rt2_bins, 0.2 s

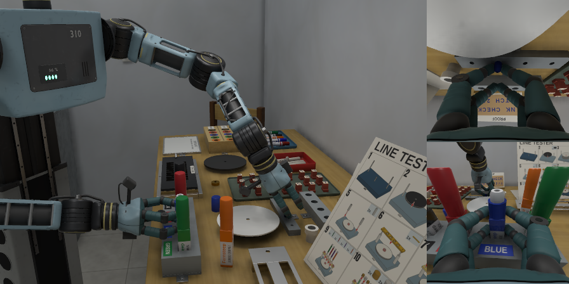R 418 5 82, 77 62 -12, 63 -78 0, 19, tips 19 -18 130, 19 17 131, -19 16 130, -19 -18 130. L 608 238 40, 42 29 -86, -57 82 0, 5, tips 18 10 130, 19 -11 130, -19 -6 129, -19 5 129. Base. Camera 865 -627 487, -47 84 -29, 88 48 -2

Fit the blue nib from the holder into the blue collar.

0 128 128 128 128 128 128 246 128 128 128 128 128 128 128 128 128 128 128 128 128 128 134 128 128 128 255 128 128 128 128 128 128 128 128 128 128 128 128 128 128 128
